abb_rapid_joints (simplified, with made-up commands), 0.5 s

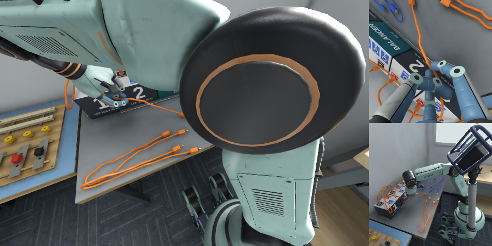R joints -46 13 72 -35 92 -47, 459 237 163, 23 -38 -90, -1 92 -39, 16, tips 0 28 102, 9 3 146, -9 3 146. Torso joints 34. Base. Camera 87 180 448, 54 -24 -81, -41 -91 0
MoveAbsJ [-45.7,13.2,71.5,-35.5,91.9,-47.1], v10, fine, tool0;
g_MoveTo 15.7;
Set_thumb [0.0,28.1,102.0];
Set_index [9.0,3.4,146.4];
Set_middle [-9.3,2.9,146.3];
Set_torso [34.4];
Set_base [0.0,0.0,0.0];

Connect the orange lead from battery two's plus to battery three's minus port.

MoveAbsJ [-45.5,24.2,63.8,-34.3,94.4,-49.2], v150, fine, tool0;
g_MoveTo 0.9;
Set_thumb [0.0,28.0,101.5];
Set_index [4.2,2.4,144.2];
Set_middle [-3.6,2.4,143.8];
Set_base [0.0,-0.1,0.0];
